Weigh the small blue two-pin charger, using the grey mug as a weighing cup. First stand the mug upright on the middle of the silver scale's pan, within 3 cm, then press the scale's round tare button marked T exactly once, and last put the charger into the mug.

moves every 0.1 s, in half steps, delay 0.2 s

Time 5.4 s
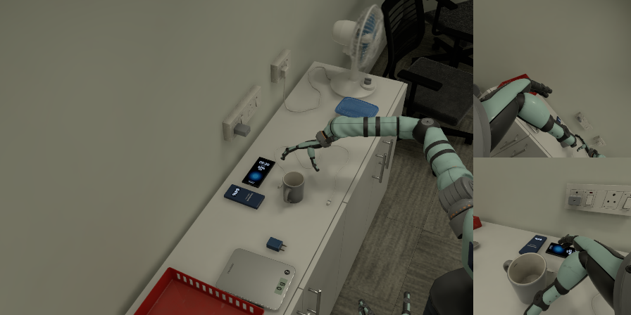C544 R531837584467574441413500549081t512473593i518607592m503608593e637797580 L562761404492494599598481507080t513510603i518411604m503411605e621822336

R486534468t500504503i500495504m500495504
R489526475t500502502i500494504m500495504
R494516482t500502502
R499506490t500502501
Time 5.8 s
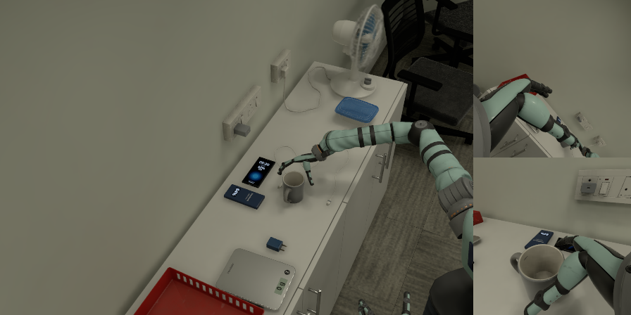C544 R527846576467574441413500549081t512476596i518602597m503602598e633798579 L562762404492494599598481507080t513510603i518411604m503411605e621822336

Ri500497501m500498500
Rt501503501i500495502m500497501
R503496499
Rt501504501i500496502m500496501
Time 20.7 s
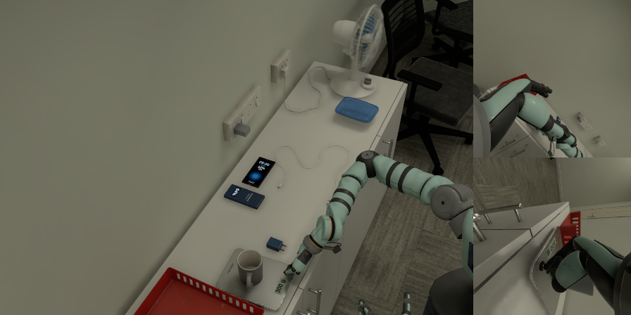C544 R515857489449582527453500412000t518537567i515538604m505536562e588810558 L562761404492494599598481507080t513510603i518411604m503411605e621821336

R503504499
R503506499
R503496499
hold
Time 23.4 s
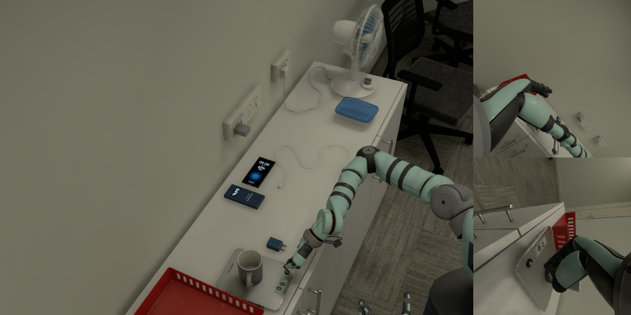C544 R515849489449582527453500412000t518537567i515541605m505536562e587806559 L562761404492494599598481507080t513510603i518411604m503411605e621821336

Rt496459532i499536500
Rt496457517i500530496
Rt498473503
Rt499487498
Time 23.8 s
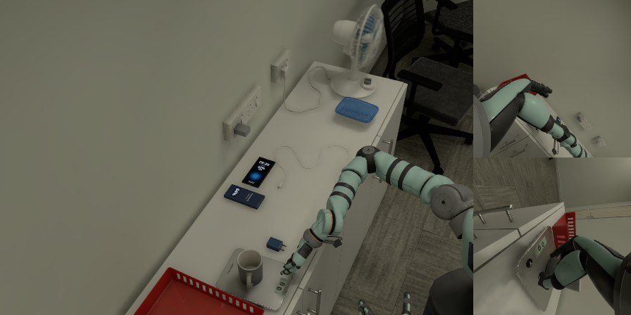C544 R515849489449582527453500412034t514510605i513577607m505536562e587806559 L562761404492494599598481507080t513510603i518411604m503411605e621821336

hold
Rt500502500i500497501
R504492509502500501500t500506502i500492503
R504484521t500503501i500496501
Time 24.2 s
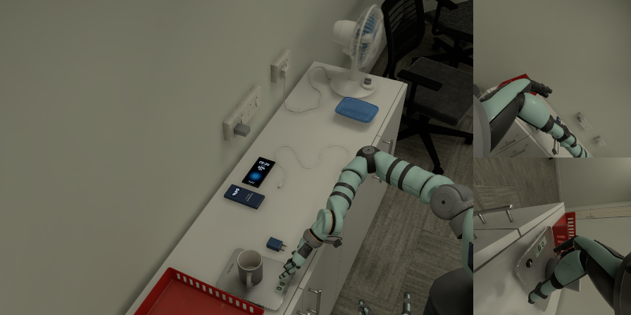C544 R515849489449582527453500412059t513491604i513588604m505536562e587806559 L562761404492494599598481507080t513510603i518411604m503411605e621821336

R503480542501500505500t500506500i500493500
R505478561504502509500t500510500i500491500
R506488571506502509500t500510499i500492499
R505502573505502508500t500504500i500499500
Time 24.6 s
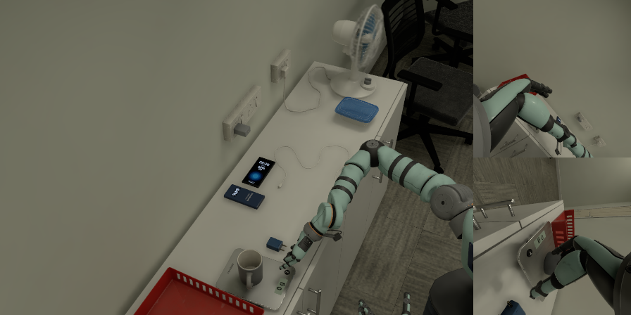C544 R515846496447580528453500412047t513498605i513579606m505536562e591802562 L562762404492494599598481507080t513510603i518411604m503411605e621821336

R505508561503502507500t500506500i500494500m500500499
R505510543504500505500t500502500i500498500m500501500
R503506523t500502499
R502500508t500502500i500498500
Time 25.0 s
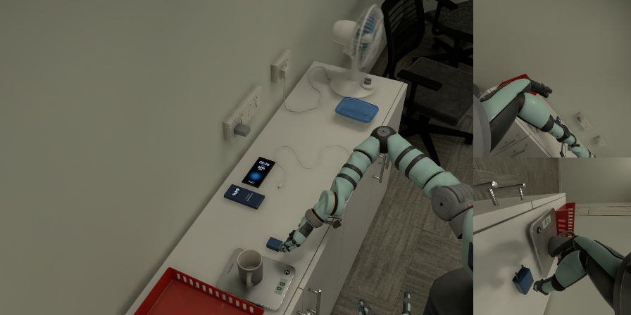C544 R516847510443576531452500412035t513507605i513572606m505536562e599792568 L562761404492494599598481507080t513510603i518411604m503411605e621821336

Rt501513499i501488499m500500498
Rt500501500i500501499m500499500
Rt500497500i500504500
R500504500500502500500m500500501
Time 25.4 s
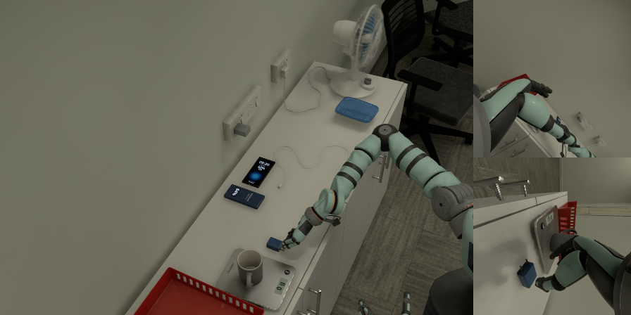C544 R516848512442575532452501412025t513514604i513565605m505537561e601791569 L562762404492494599598481507080t513510603i518411604m503411605e621821336

R496514502
R489528507
R484538511500502500500
R484538511
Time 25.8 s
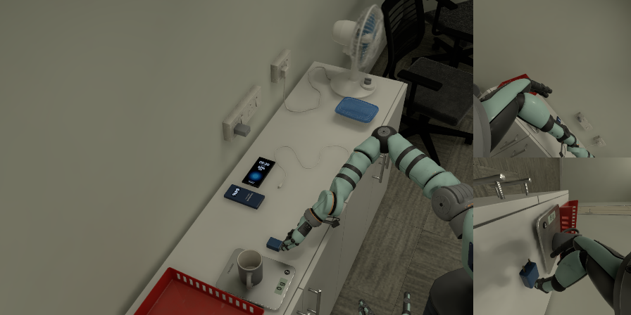C544 R515850513443575532451501413033t513508605i513571606m505537562e600793568 L562761404492494599598481507080t513510603i518411604m503411605e621821336

R485534510
R489526507
R492516505
R496508502
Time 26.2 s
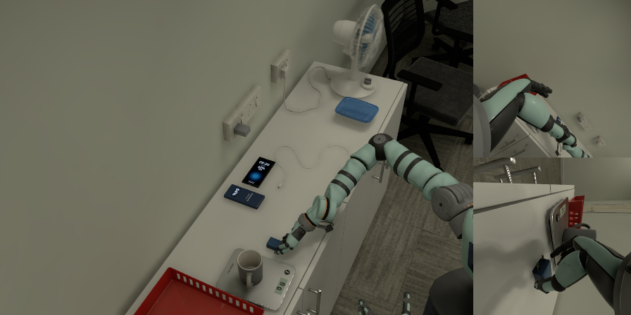C544 R511859515443575533451501413034t513508605i513571606m505537562e598800568 L562762404492494599598481507080t513510603i518411604m503411605e621821336

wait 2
Rt500502500
Rt500505500i500497500
Rt500505500
Rt500505500i500497500
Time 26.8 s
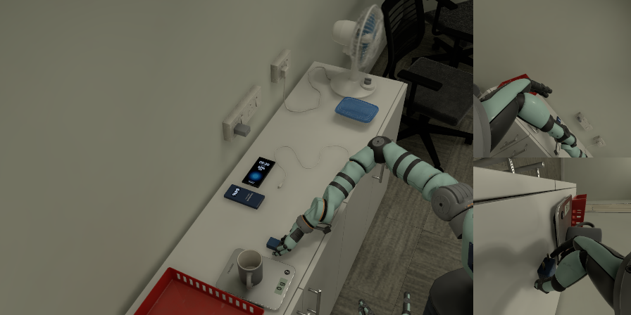C544 R510861516443575533451501413033t513508605i513571606m505537562e598802567 L562761404492494599598481507080t513510603i518411604m503411605e621821336

Rt500504500i500496500
Rt500504500i500495500
Rt500504500i500495500
Rt500504500i500494500
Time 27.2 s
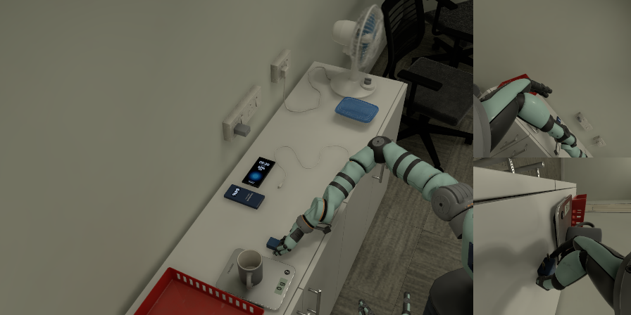C544 R510861516443575533451501413026t513514605i513568606m505537562e598802567 L562761404492494599598481507080t513510603i518411604m503411605e621821336

Rt500504500i500494500
Rt500501499i500497499
Rt500507498i500493498m500500499
Rt500512497i501488497m500500497
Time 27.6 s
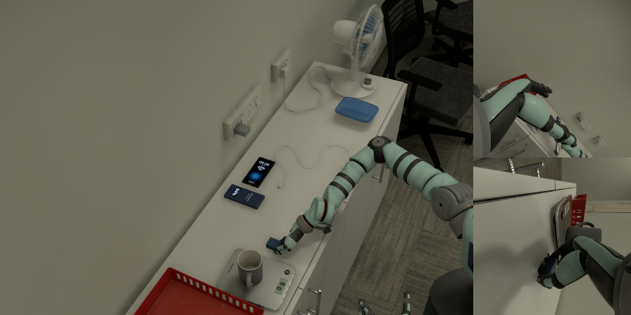C544 R510861516443575533451501413020t513517605i513562606m505537562e598802567 L562761404492494599598481507080t513510603i518411604m503411605e621821336

Rt501514497i502487497
Ri502487497m500500497
Rm500500497
hold
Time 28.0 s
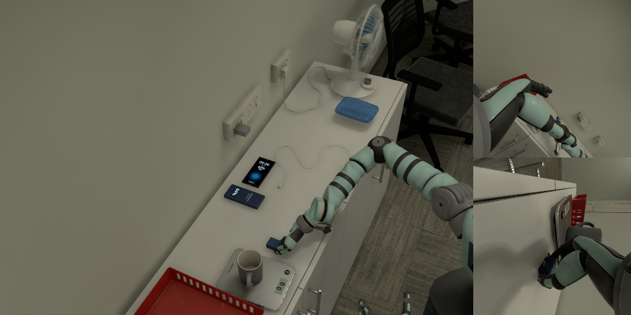C544 R510861516443575533451501413019t513518604i513561605m505537560e598802567 L562761404492494599598481507080t513510603i518411604m503411605e621821336

Rm500500497
hold
R503486499
R503470499m500500498
R503448499497504498500
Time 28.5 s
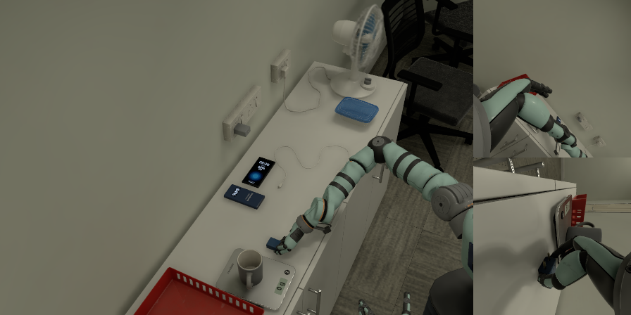C544 R510861516443575533451501413019t513518604i513561605m505537556e598802567 L562762404492494599598481507080t513510603i518411604m503411605e621821336

R503426499491508495500
R501416498483512490500m500501498
R500418500477518484500
R499424502475520483500
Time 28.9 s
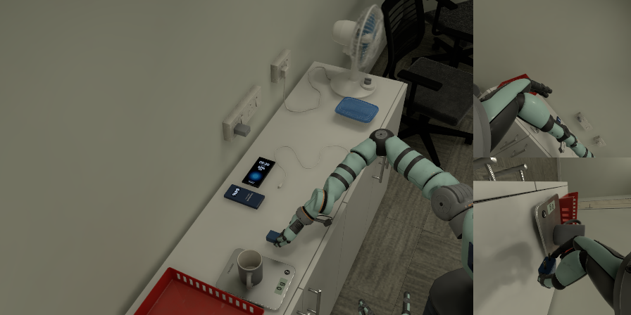C544 R510849516447578532447498415019t513518604i513561605m505537554e598795568 L562761404492494599598481507080t513510603i518411604m503411605e621821336

R498428499475522483500
R496434495474522482500
R492442490474520482500
R487450487475520483500
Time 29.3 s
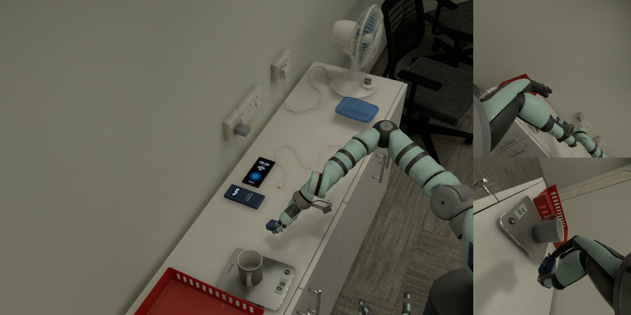C544 R509834516462590523433491426019t513518604i513561605m505538552e599785567 L562762404492494599598481507080t513510603i518411604m503411605e621821336

R483458482475522483500
R480464479474522482500
R478470475475520483500
R474476470475520483500
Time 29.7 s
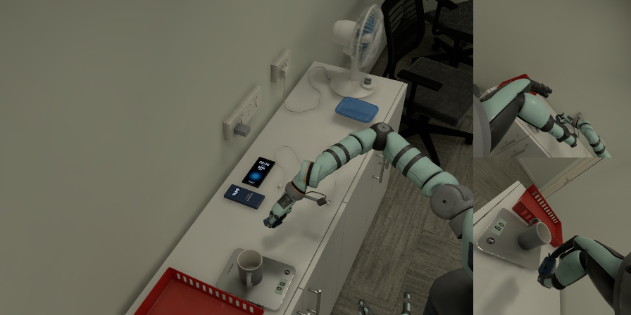C544 R506824512478597509421488440019t513518604i513561605m505538552e595786565 L562762404492494599598481507080t513510603i518411604m503411605e621821336

R471480466475522483500
R471484464475522483500
R471488464475522483500
R467492461475522483500
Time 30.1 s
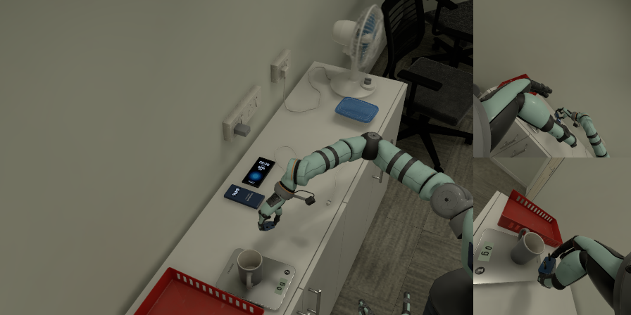C544 R500820505492599492411490456019t513518604i513561605m505538552e587790559 L562762404492494599598481507080t513510603i518411604m503411605e621821336

R465494458474522484500
R462502454476520486500
R461510453478518487500
R467512459483516490500
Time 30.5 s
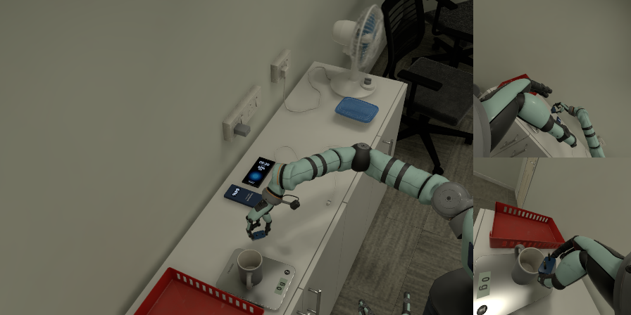C544 R492819496503596473404495472019t513518604i513561605m505538552e578794550 L562761404492494599598481507080t513510603i518411604m503411605e621821336

R476514469490510494500
R487508483
R499500495499502502500
Rt502514497
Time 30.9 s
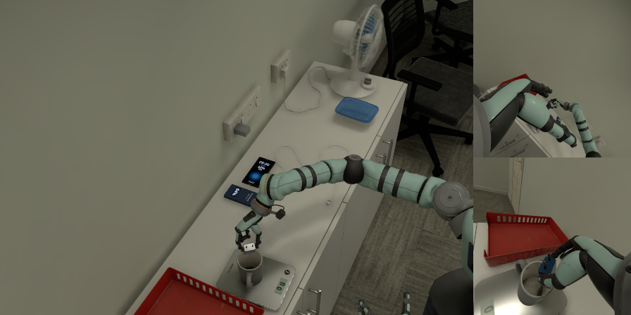C544 R485823487508592463402501481019t513518604i513561605m505538552e571797541 L562762404492494599598481507080t513510603i518411604m503411605e621821336

hold
R503496499500500500500
R501502498
R502512497
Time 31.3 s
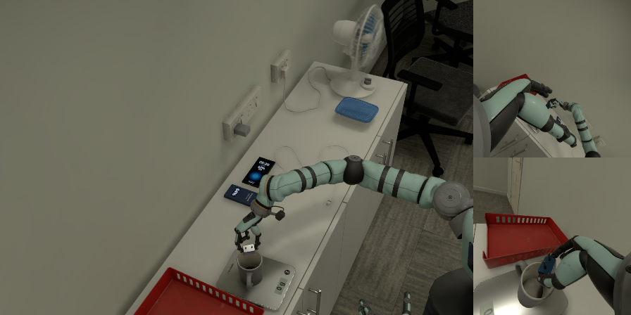C544 R485823487507592462402500482019t513518604i513561605m505538552e570798540 L562761404492494599598481507080t513510603i518411604m503411605e621821336

R504522498
R504532498
R502536497
R502538497
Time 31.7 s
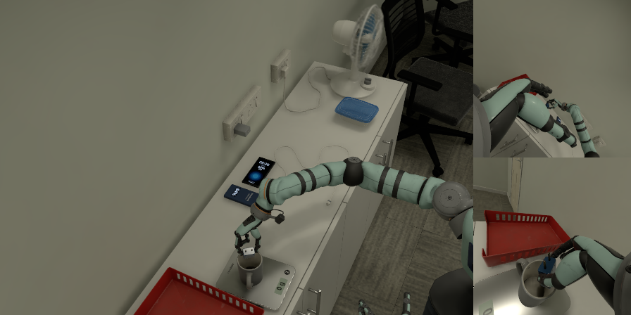C544 R485827487507592462402500482019t514518604i513561605m505538552e570799540 L562762404492494599598481507080t513510603i518411604m503411605e621821336

R502532497
R504522498
R504510498
R503502499
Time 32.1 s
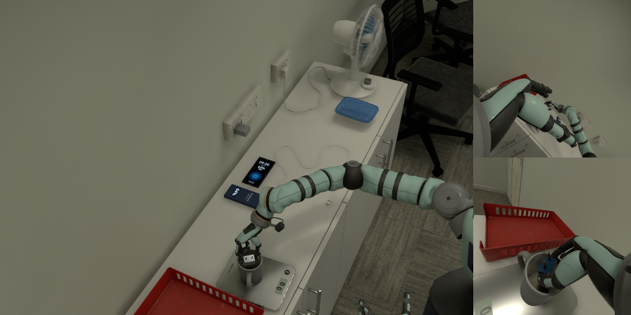C544 R485835486507592462402500482019t514518604i513561605m505538552e571803540 L562762404492494599598481507080t513510603i518411604m503411605e621821336

hold
hold
Rt501512498i500488498
Rt500506499i500495499
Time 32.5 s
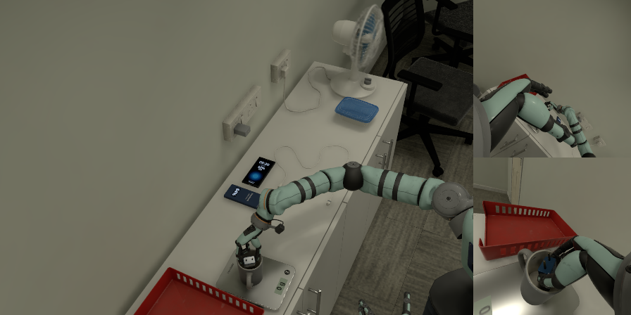C544 R485837486507592462402500482019t514518604i513561605m505538552e571804540 L562761404492494599598481507080t513510603i518411604m503411605e621821336

Rt500499500i501500500
Ri501501500
Rt500498500i501501500
Rt500498500i500502500
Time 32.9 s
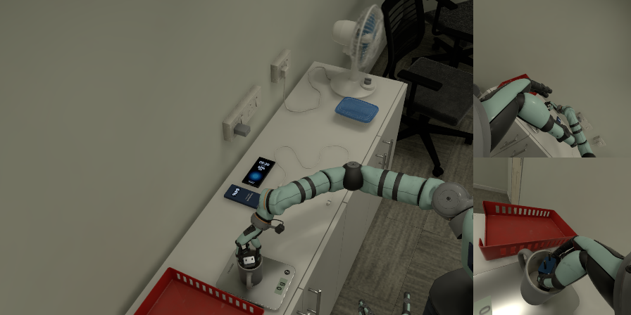C544 R485837486507592462402500482021t513516604i513562605m505538552e571804540 L562762404492494599598481507080t513510603i518411604m503411605e621821336

hold
Rt500498500m500499502
Rm500499504
R503488499
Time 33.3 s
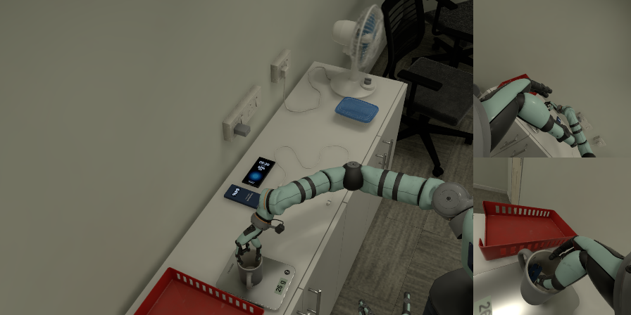C544 R485837486507592462402500482024t513515604i513564605m505538552e571804540 L562761404492494599598481507080t513510603i518411604m503411605e621821336

R503474499
R505456499t500499500i500501500m500500503
R510440499501500503500m500500504
R527432502499500509500t499497500i499503500m500500505
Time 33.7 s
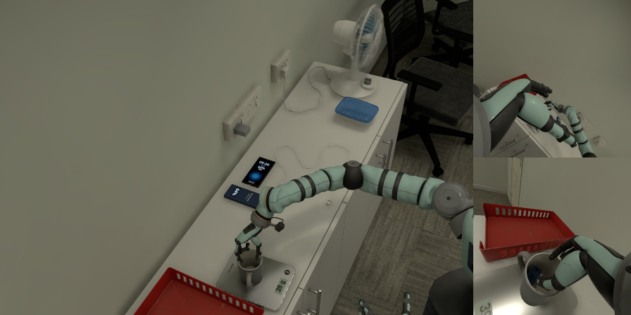C544 R485833486507592462402500482025t513514604i513565605m505537556e571803540 L562762404492494599598481507080t513510603i518411604m503411605e621821336

R546428505497500517500t499499500i499502500e531466549
R565438509497500524500t500495500i500506500m500500502
R580450511496500530500t500499500i500501500m500500501
R584458508495500532500t500494500i500505500
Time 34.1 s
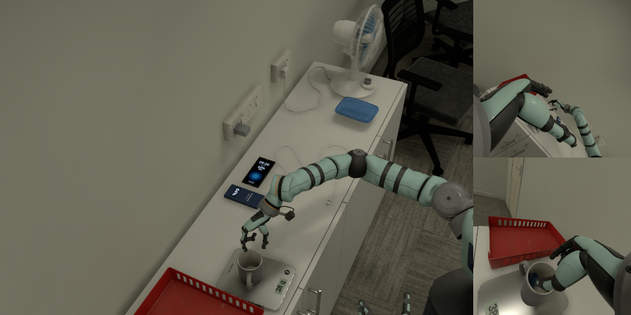C544 R491819487498592461402491483028t513512604i513567605m505537561e575797547 L562762404492494599598481507080t513510603i518411604m503411605e621821336

R582464507496498530500t500499500i500501500
R570470505497498524500t500494500i500506500
R550478502497498517500
R529488501498498511500
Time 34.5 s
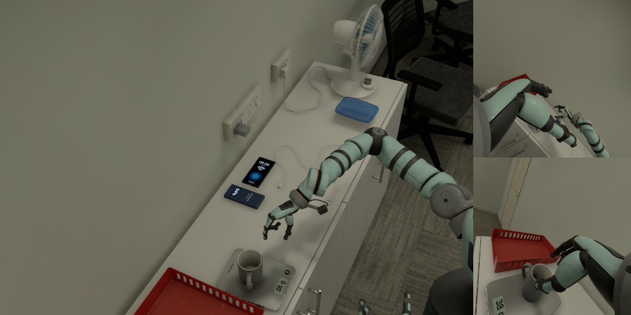C544 R508811489476588459407467483034t513508604i513571605m505537562e590788562 L562761404492494599598481507080t513510603i518411604m503411605e621821336

hold
hold
hold
R504496498
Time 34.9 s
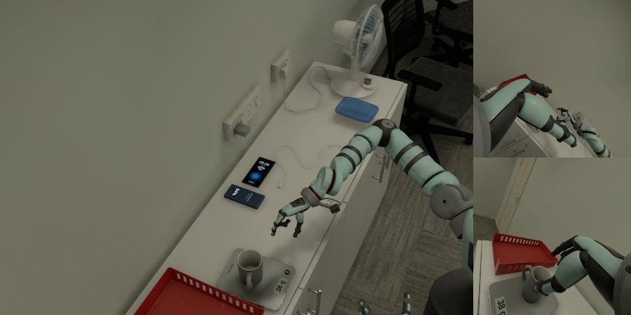C544 R512809489471586459409461483040t513504604i513575605m505537562e597782566 L562762404492494599598481507080t513510603i518411604m503411605e621822336

hold
hold
hold
hold
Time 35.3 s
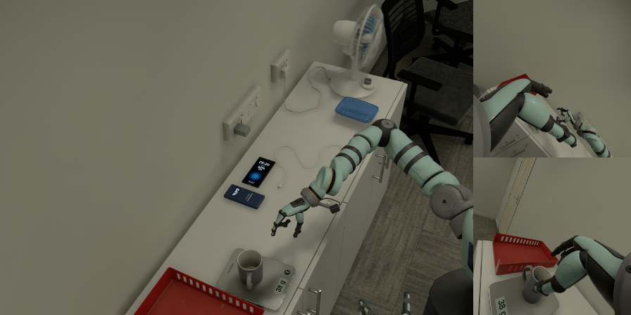C544 R513809489471586458409461483040t512504604i513575605m505537562e597782566 L562761404492494599598481507080t513510603i518411604m503411605e621821336

hold
hold
hold
hold
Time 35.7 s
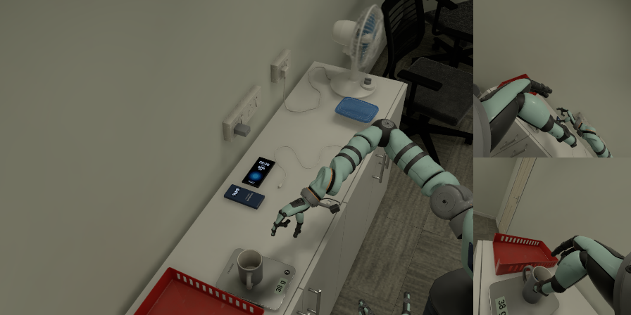C544 R513809489471586458409461483040t512504604i513575605m505537562e597783566 L562762404492494599598481507080t513510603i518411604m503411605e621821336

hold
hold
hold
hold
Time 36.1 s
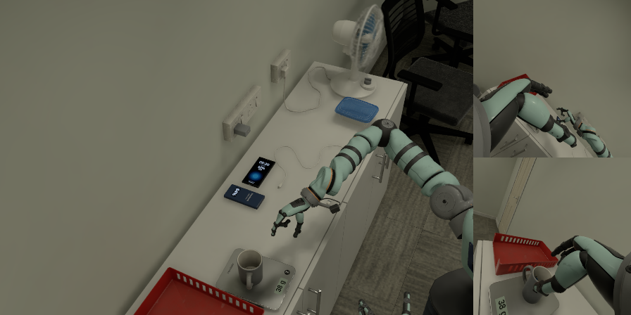C544 R513809489471586458409461483040t512504604i513575605m505537562e597783566 L562761404492494599598481507080t513510603i518411604m503411605e621821336

done
